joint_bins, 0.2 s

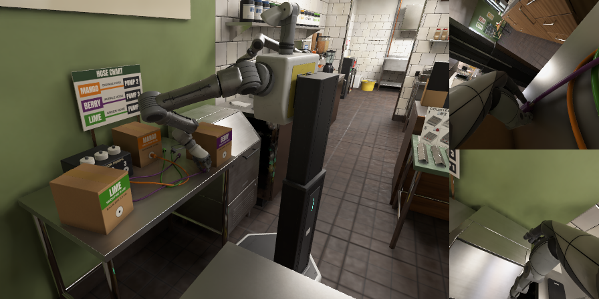R joints 43 84 -19 108 -104 80 -147, 570 -375 440, 0 0 -100, 100 0 0, 104, tips 9 -10 133, 25 112 135, 7 113 135, -11 113 131. L joints 55 56 -93 114 105 -58 -125, 370 194 17, 4 -31 -95, 99 12 0, 12, tips 15 -31 134, 16 -71 136, 7 -47 77, -11 -44 70. Torso joints 865. Base. Camera -537 1101 709, 59 -70 -41, -76 -65 2

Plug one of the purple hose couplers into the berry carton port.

128 128 128 128 128 128 128 255 128 128 128 128 128 128 128 128 128 128 128 128 115 136 141 122 146 132 88 29 128 128 128 128 128 128 128 129 128 128 128 128 128 128 128 128
